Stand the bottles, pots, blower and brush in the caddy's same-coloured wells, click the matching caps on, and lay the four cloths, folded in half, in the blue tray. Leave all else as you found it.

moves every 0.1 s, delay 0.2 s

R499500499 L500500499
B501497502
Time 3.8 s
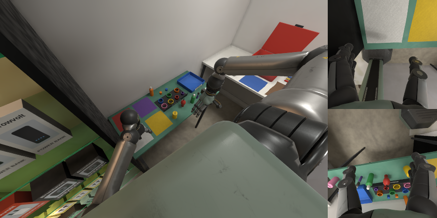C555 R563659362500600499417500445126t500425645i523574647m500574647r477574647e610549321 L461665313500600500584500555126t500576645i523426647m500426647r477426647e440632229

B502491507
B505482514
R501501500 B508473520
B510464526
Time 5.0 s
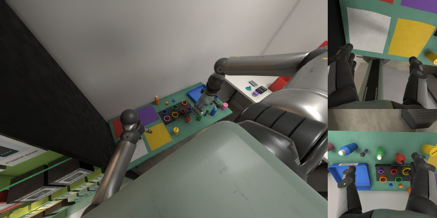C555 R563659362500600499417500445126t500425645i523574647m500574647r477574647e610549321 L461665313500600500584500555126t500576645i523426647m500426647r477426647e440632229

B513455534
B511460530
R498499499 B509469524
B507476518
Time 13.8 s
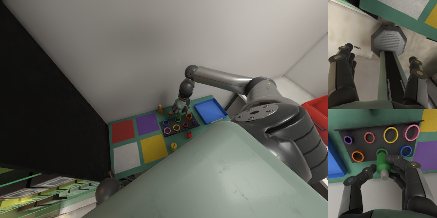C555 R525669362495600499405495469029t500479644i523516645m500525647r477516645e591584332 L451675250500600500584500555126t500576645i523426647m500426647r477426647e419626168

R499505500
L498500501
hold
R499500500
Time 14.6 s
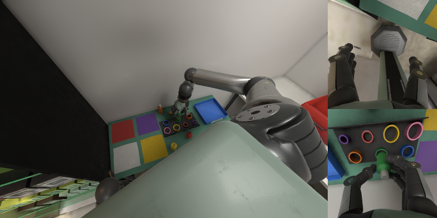C555 R524673362494600499405494469029t500479644i523515645m500525647r477515645e590583332 L451675251500600500584500555126t500576645i523426647m500426647r477426647e419626168

R499506500e504496499
R499507500e502500499
R499508500
R498509500
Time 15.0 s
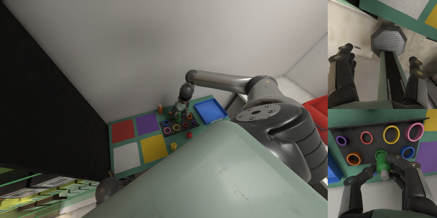C555 R525676362492600498405492469029t500479644i523515645m500525647r477515645e591582332 L451675251500600500584500555126t500576645i523426647m500426647r477426647e419626168

R498509500
R498508500
R499506500
hold
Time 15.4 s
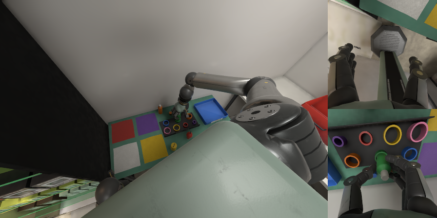C555 R525679362492600498405492469029t500479644i523515645m500525647r477515645e590583332 L451675251500600500584500555126t500576645i523426647m500426647r477426647e419626168

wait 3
Rt500505499m500490498
Rt500502500m500497500
Rt500499500m500501500
Ri500501500r500501500
Ri500502500m500501499r500502500
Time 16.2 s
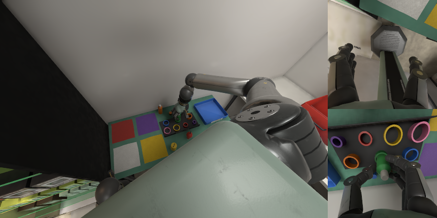C555 R525680362492600498405492469030t500478644i523515645m500525647r477515645e590584332 L451675251500600500584500555126t500576645i523426647m500426647r477426647e419626168

Rt500499499
Rt500497500i500504500m500503500r500504500
Rt500492500i500510501m500507500r500510501
Rt500489501i500514501m500509500r500514501
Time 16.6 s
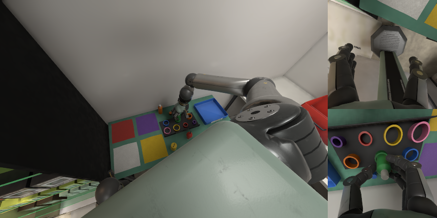C555 R525680362492600498405492469033t500477644i523517645m500527647r477517645e590584332 L451675251500600500584500555126t500576645i523426647m500426647r477426647e419626168

Rt500489501i500514501m500509500r500514501
Ri500510501m500505500r500510501
Rm500501500
Ri500503500m500498500r500503500
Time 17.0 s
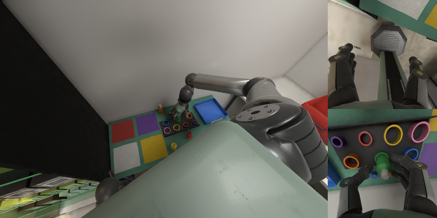C555 R525680362492600498405492469051t500467645i523530646m500536647r477530646e590584332 L451675251500600500584500555126t500576645i523426647m500426647r477426647e419626168

Rm500498500
Rt500499500
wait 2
R499495501
R499488500
R498481500
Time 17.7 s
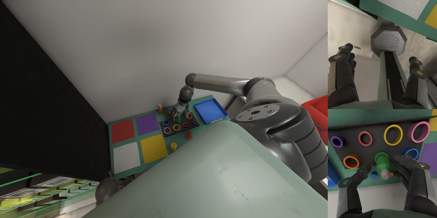C555 R525680362492600498405492469054t500464645i523535646m500535647r477535646e590584332 L451675251500600500584500555126t500576645i523426647m500426647r477426647e419626168

R497476500
R496472501e504483505
R494472503e501479508
R483481508502500499500e492486511
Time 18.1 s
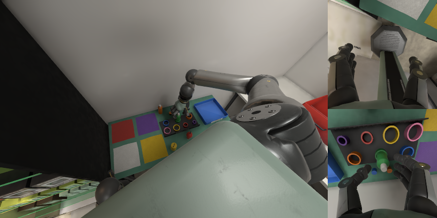C555 R525673362492600498405492469054t500464645i523535646m500535647r477535646e591581332 L451675251500600500584500555126t500576645i523426647m500426647r477426647e419626168

R472491513505500499500e483494514
R464499516506500499500e474499517
R461501519506500499500e470500517
R461502519507500499500e469499516
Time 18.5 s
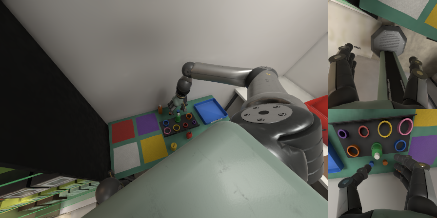C555 R518665365492600502405493469054t500464645i523535646m500535647r477535646e587576338 L451675251499600500584500555126t500576645i523426647m500426647r477426647e419626168

R462502518507501499500
R464502517507501499500
R469503515506500500500
R478507512504500500500
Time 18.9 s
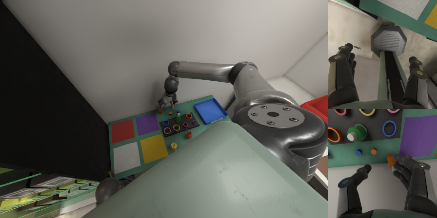C555 R502665373494599512405498469054t500464645i523535646m500535647r477535646e573576345 L451675251500600500584500555126t500576645i523426647m500426647r477426647e419626168

R485511511
R492512508501500500500
R496510506
R498506503
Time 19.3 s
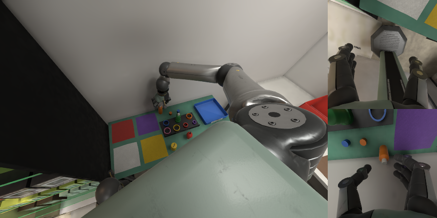C555 R492668379494598518405500469054t500464645i523535646m500535647r477535646e563579347 L452675251500600500584500555126t500576645i523426647m500426647r477426647e419626168

hold
hold
hold
R499505500
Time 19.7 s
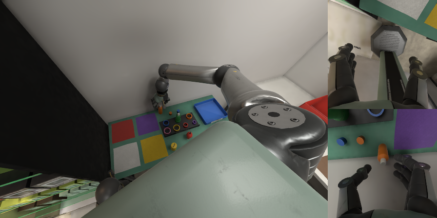C555 R492670381494598518405500469054t500464645i523535646m500535647r477535646e562580347 L451675251500600500584500555126t500576645i523426647m500426647r477426647e419626168

R498510500
R498516501
R498519501
R498520501
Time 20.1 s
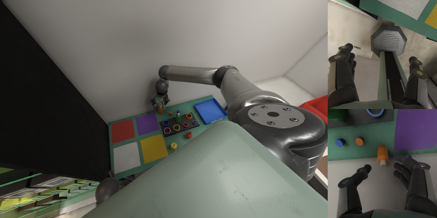C555 R492672381494598518405500469054t500464645i523535646m500535647r477535646e561581347 L451675251500600500584500555126t500576645i523426647m500426647r477426647e419626168

R498518500
R498514500
R498510500
R499506500
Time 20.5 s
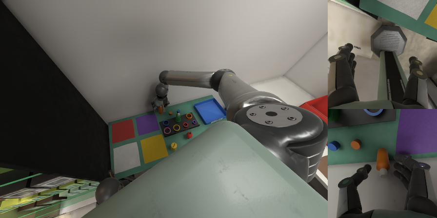C555 R491680381494598518405500469054t500464645i523535646m500535647r477535646e560585345 L452675251500600500584500555126t500576645i523426647m500426647r477426647e419626168

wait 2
Rt500502500i500499500m500498500r500499500
Rt500505500i500495500m500495500r500495500
Rt500509500i500492500m500491500r500492500
Rt500511500i500489500m500489500r500489500
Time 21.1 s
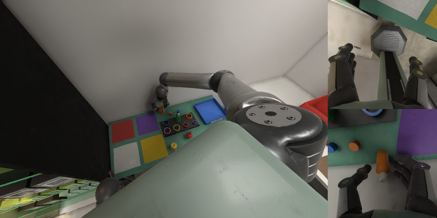C555 R491683381494598518405500469053t500464645i523535646m500535647r477535646e559586345 L451675251500600500584500555126t500576645i523426647m500426647r477426647e419626168

Rt500503500i500499500m500498500r500499500
Rt500506498i500497499m500497499r500497499
Rt500502500i500499500m500498500r500499500
Rt500504500i500496500m500495500r500496500
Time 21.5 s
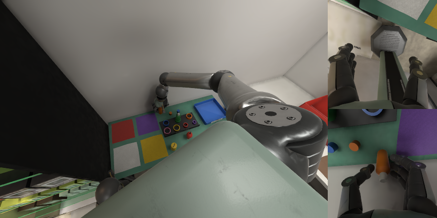C555 R491683381494598518405500469036t500473645i523526646m500526647r477526646e559586345 L451675251500600500584500555126t500576645i523426647m500426647r477426647e419626168

Ri500496501r500496501
Rt500501500i500501500m500499500r500501500
Rt500504499i500499500m500498499r500499500
Rt500506498i500499499m500497499r500499499
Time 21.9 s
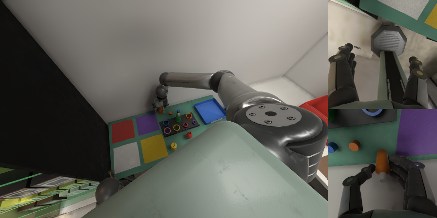C555 R491683381494598518405500469031t500475645i523524646m500524647r477524646e559586345 L452675251500600500584500555126t500576645i523426647m500426647r477426647e419626168

hold
Rt500507498i500496499m500494498r500496499
hold
hold
Rt500506499m500492499
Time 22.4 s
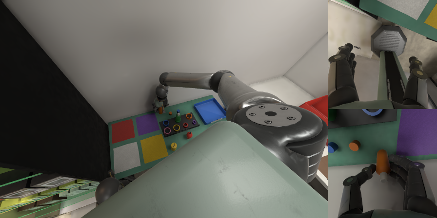C555 R491683381494598518405500469030t500477644i523523646m500525647r477523646e559586345 L451675251500600500584500555126t500576645i523426647m500426647r477426647e419626168

Ri500499500m500492498r500499500
hold
R499499501
R499494500t500504499m500493499
R499487499t500503499i500501500m500494499r500501500
R499479499t500502500i500501501r500501501
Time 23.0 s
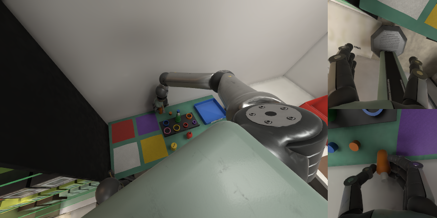C555 R491683381494598518405500469029t500478644i523520645m500525647r477520645e559586345 L451675251500600500584500555126t500576645i523426647m500426647r477426647e419626168

R501473499t500501500i500502501m500494499r500502501
R510474499m500495499
R521479500
R533487501499500500500t500501500i500501500m500496499r500501500
